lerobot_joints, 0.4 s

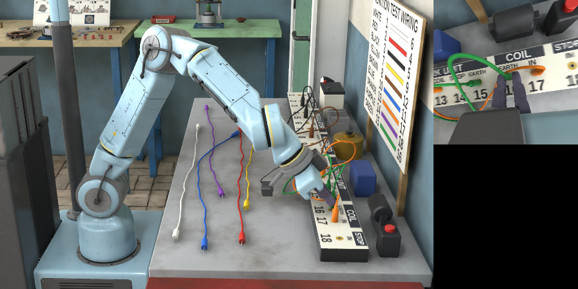R joints 1 23 -43 98 47 51 -88, 583 -256 57, 66 -2 -75, -1 -100 1, 10. Torso joints 276. Base. Camera 412 -1302 597, -5 92 -38, 100 4 -1
{"j1.pos": 0.8, "j2.pos": 22.6, "j3.pos": -42.8, "j4.pos": 98.2, "j5.pos": 47.0, "j6.pos": 51.2, "j7.pos": -87.8, "grip.pos": 14, "t1.pos": 275.6, "forward.pos": 0.0, "left.pos": 0.0, "turn_left.pos": 0.0}

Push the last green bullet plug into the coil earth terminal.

{"j1.pos": 0.4, "j2.pos": 24.0, "j3.pos": -43.6, "j4.pos": 99.1, "j5.pos": 49.4, "j6.pos": 51.1, "j7.pos": -90.0, "grip.pos": 1, "t1.pos": 275.2, "forward.pos": 0.0, "left.pos": 0.1, "turn_left.pos": 0.0}
